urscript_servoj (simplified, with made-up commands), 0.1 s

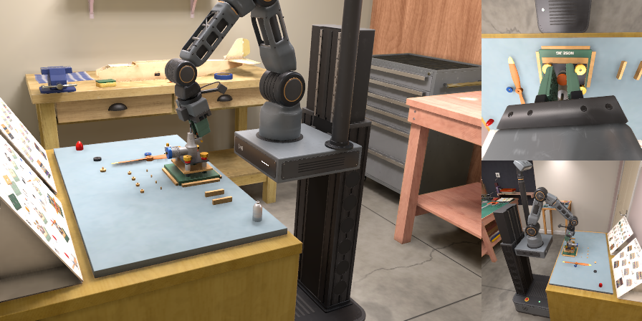R joints -8 13 123 -1 63 -1, 357 39 155, -34 -6 -94, -16 99 0, 18. Torso joints 532. Base. Camera 852 1285 550, -42 -84 -34, -90 44 2
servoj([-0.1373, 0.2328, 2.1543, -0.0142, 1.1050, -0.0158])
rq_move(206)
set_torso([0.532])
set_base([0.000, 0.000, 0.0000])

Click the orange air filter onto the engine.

servoj([-0.1381, 0.2373, 2.1557, -0.0153, 1.0988, -0.0140])
rq_move(255)
set_base([0.000, 0.000, -0.0001])
